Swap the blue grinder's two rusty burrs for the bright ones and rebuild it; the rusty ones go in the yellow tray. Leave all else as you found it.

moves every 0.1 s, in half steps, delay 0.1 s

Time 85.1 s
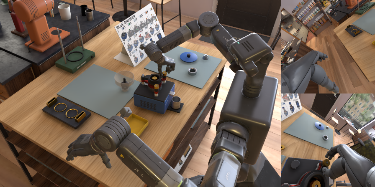C544 R530744547500600500577500564032t515523624i524571626m506570625r490540566l479539559e581673552 L456688371500600500589500454096t515512623i521394624m504394625r487393622l472396602e535672319

R502500502500496500500t500512500i500488500m500488500
Rt500504499i500498499m500499499
R502500502500498500500t501509497i499497498m500498498r500500498l500501499
R502500502500490500500t502516495i499493497m500495497r500500497l501500497
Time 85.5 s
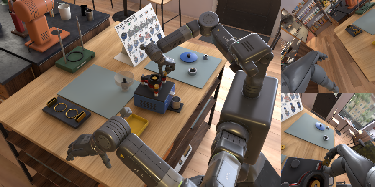C544 R530744547500600500575500566020t515529624i524564625m506564625r490540566l479539559e582673552 L456688371500600500589500454096t515512623i521394624m504394625r487393622l472396602e535672319

R502500502500454500500t502519494i499491497m500492497r500500497l501500497
R502500502500414500500r500500497l501500497
R504498504500390500500i498491498r500500497e560484524
R504498504500386500500i498492498m500492497r500500497l500500498
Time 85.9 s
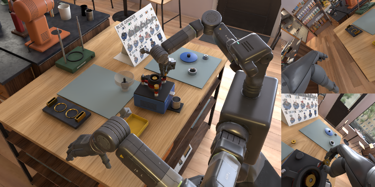C544 R530744547500600500536500593016t516531624i524562625m506562624r490540562l479539555e588671555 L456688371500600500589500454096t515512623i521394624m504394625r487393622l472396602e535672319

R502498502500386500500r500500497l500500498
R502500502500386500500
R502500502500386500500t500518494m499493497r500501497l500501498e609542541
R502500502500384500500
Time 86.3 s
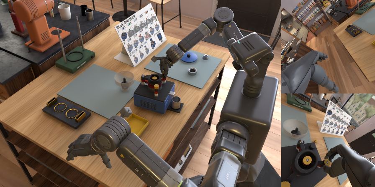C544 R530744547501600500469500595016t516531624i523562625m506562624r491540559l479539553e601672560 L456688371500600500589500454096t515512623i521394624m504394625r487393622l472396602e535672319

R502500502500386502500
R502498502498390502500r499501499l500501499e601544515
R502498502498400500500
R502500502498408500500t500516495i499491497r499501499l500501499
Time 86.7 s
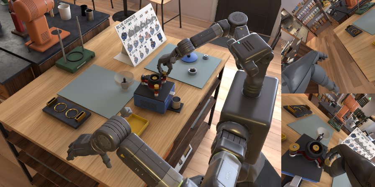C544 R530744547501600501408501540016t516532623i523563625m505562624r490541557l478541552e626683566 L457688371500600500589500454096t515512623i521394624m504394625r487393622l472396602e535672319

R500500502498412502500
R500500502498416502500
R500498502498418500500t500516495r500502499e498526504
R500498502498416500500e484536507
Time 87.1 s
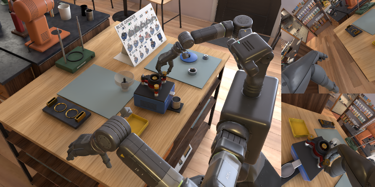C544 R530744547500600501401500490016t515532624i524563625m505562624r490542556l478542551e630687566 L456688371500600500589500454096t515512623i521394624m504394625r487393622l472396602e535672319

R500498500498410500500e469544510
R500500500500404500500
R502500500500396500500
R502500500500390500500
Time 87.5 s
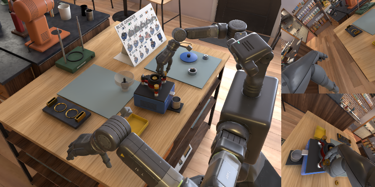C544 R530744548500600500431501428016t514532624i524563625m505563624r490543556l478542551e621694568 L456688371500600500589500454096t515512623i521394624m504394625r487393622l472396602e535672319

R502500500500384500500
R502500500500384500500e395500485
R502500500500384500500
R502500500500384500500e394484471
